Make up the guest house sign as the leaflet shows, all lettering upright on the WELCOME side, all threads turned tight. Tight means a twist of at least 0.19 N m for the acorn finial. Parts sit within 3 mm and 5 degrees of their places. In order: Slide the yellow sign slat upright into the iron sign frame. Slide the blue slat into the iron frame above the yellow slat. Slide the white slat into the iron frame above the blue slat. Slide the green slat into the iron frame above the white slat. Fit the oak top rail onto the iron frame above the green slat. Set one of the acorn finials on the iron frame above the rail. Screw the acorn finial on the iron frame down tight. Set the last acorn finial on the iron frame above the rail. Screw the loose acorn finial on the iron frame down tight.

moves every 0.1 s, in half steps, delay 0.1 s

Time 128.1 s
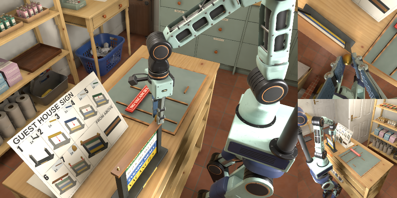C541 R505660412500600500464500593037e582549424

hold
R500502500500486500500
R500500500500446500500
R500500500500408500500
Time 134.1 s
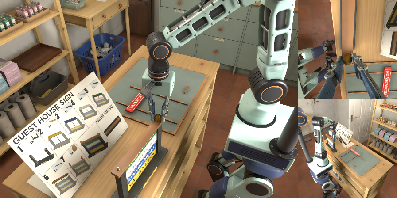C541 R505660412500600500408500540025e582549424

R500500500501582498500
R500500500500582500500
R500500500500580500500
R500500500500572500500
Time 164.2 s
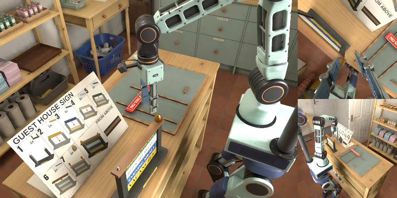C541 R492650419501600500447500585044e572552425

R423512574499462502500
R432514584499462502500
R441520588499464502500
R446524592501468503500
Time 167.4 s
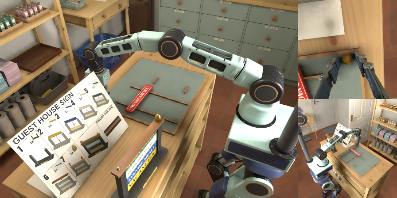C541 R439706484500600500406500535044e520614457

R500500500500500500470
hold
hold
hold
hold
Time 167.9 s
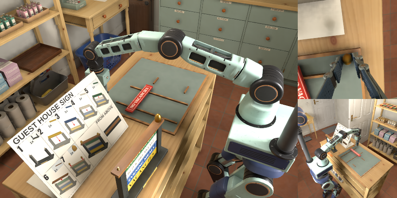C541 R439706484500600500406500535025e520614457

hold
R500490500
R500474500
R503450497
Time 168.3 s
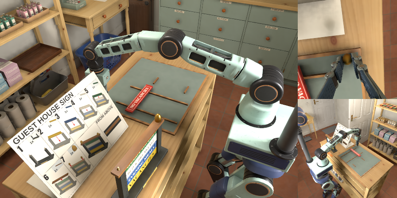C541 R439705484500600500406500535024e520613456

R508426492500498500500
R516410483500496500500e521436496
R525404471500492500500
R533404462501490498500
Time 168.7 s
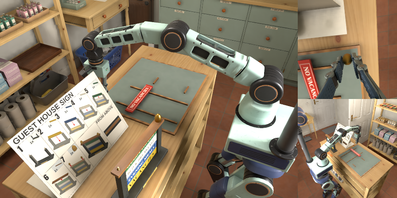C541 R441688482499600500406499533024e525598455

R537404457499490497500
R537404457499490497500
R537406457498490499500
R539406453498488499500
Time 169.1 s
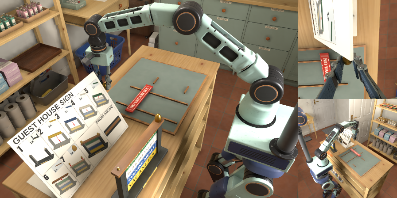C541 R449668473499600500403499525024e535581449

R539406453499488497500
R539408453501488498500
R539408453501486498500
R539408453499486497500
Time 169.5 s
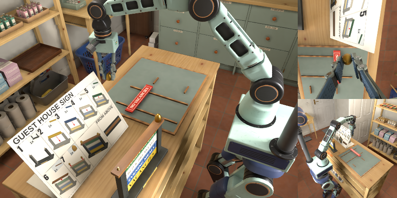C541 R458648463499600501401499516024e545569443

R540408452499486497500
R540412447498482499500
R538416440498480499500
R535430432501474498500
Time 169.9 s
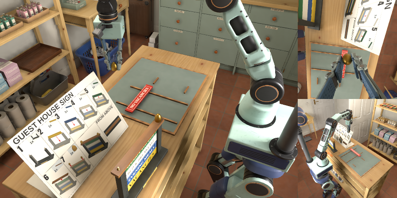C541 R467628452499600500400499504024e555561438

R529448421501468498500
R519478415499464497500
R506516414498464499500
R494546415498462499500
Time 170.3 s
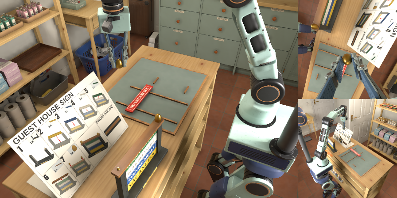C541 R472620435500600500402500480024e559558433

R490558416500462500500
R492558416500462500500e487506490
R499546415497462501500
R505532415497462501500
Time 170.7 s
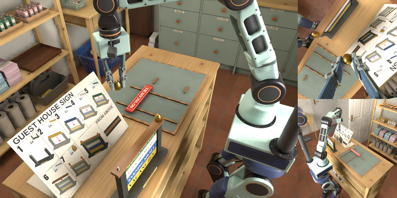C541 R470632416501600501412501453024e557559430

R512516414499462502500
R517504414500464500500
R516500416500464500500
R508508414498462499500
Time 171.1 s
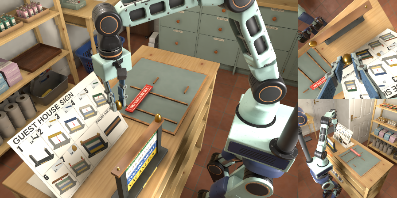C541 R473635398500600501428500430024e556559425

R500520411498462499500
R493536408498464499500
R484550409499466502500
R480556413499470502500
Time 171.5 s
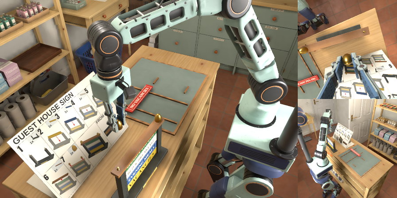C541 R473641378501600500450501413024e548565418

R481554427499476502500
R484544445497482501500
R489530463497488501500
R493518480499492502500
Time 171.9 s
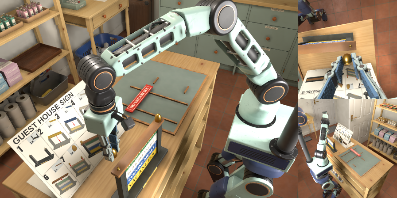C541 R469652364500600500465500406024e541572412

R498508490
hold
R499498502
hold
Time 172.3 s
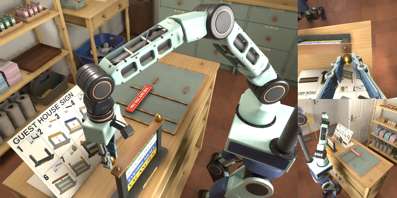C541 R468654362500600500468500405024e540572411

hold
R510500498
R520502493
R523504492
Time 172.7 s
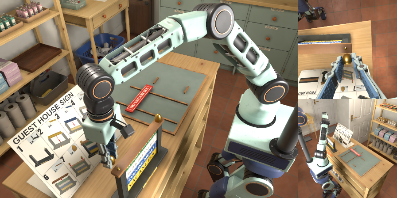C541 R469654362500600500468500405024e541571412

R521508491
R513512495
R505512498
hold
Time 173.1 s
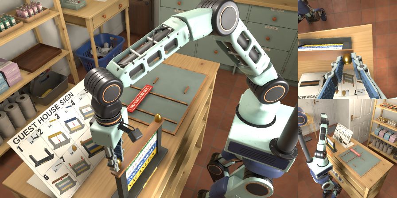C541 R473656360500600500468500405024e543570412

hold
hold
hold
R500502500
R502504501
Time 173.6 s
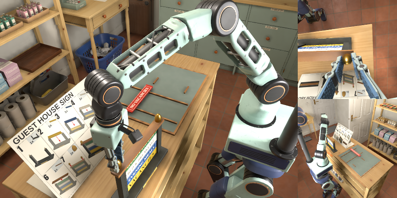C541 R473656360500600500468500405024e543570412

R502506501
R500508500
R500510500
R500512500
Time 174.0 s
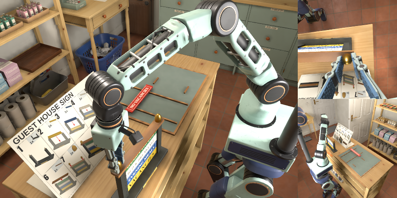C541 R473658360500600500468500405024e542570412

R500512500
R500510500
R500500500
hold
hold
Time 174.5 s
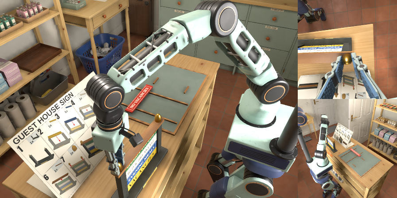C541 R473660360500600500468500405024e542570412

hold
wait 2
R500500500501538498500
R500500500501578498500
R500500500500592500500
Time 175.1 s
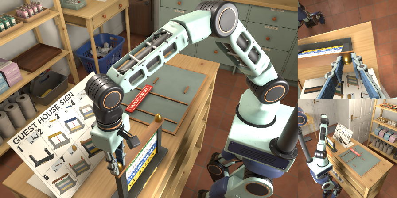C541 R473660360501600500443500418024e543570410

R500500500502594501500
R500500500502592501500
R500500500502594501500
R498500499500594500500
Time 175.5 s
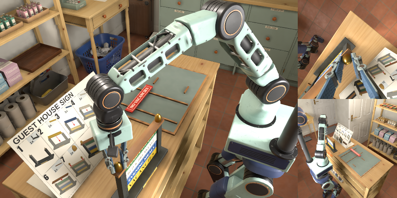C541 R473660360500600500403500475024e545569406

R498500499500592500500
R498500499500592500500
R498500499503594499500
R498500499503594499500
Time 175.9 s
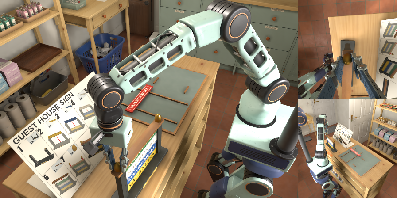C541 R474660360500600500410500543024e548568402

R498500499502586501500e504500491
R496500498499552502500
R496498498500520500500
hold
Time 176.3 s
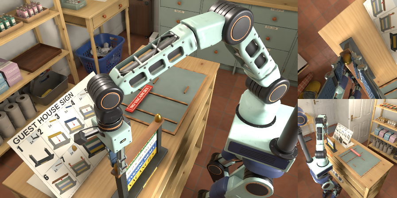C541 R474660360501600500435500576024e548569401

hold
R500500500500500500500
hold
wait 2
R500500500500500500514
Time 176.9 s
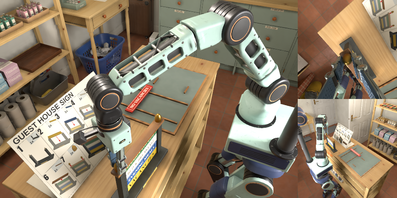C541 R474660360501600501435500576024e548569401

hold
hold
hold
hold
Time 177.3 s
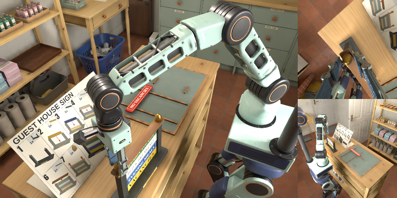C541 R474660360501600501435500576038e548569401

hold
R500500500499496502500
R500500500499462502500
R502500501497418501500
R501500503498396499500
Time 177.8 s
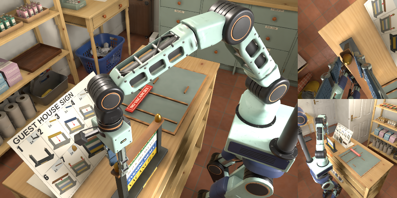C541 R474660360500600500421500561038e548568403

R499500502500392500500
R500500500500390500500
R500500500500392500500
R500500500498390499500
